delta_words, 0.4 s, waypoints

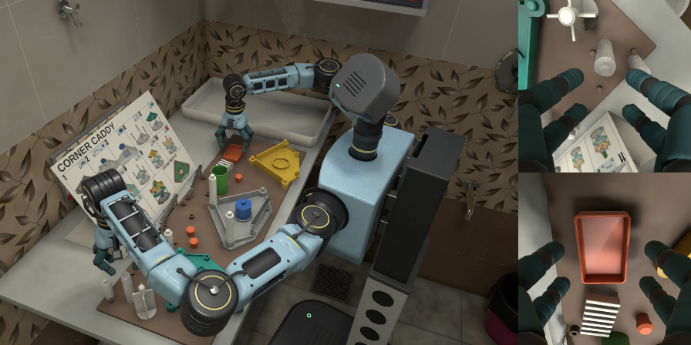R -53 841 1203, 0 100 0, 96 0 -29, 67, tips 19 -42 131, 19 42 131, -19 42 131, -19 -42 131. L -282 773 620, 0 100 0, -95 0 -32, 35, tips 19 26 131, 19 -25 131, -19 -25 131, -19 25 131. Base. Camera 904, 3 63 78, 100 -4 0

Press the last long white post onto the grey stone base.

R right 0 open 1t500500500i500500500m500500500r500500500 L down 25 close 17t500490498i500516496m500515496r500485496 B500500500
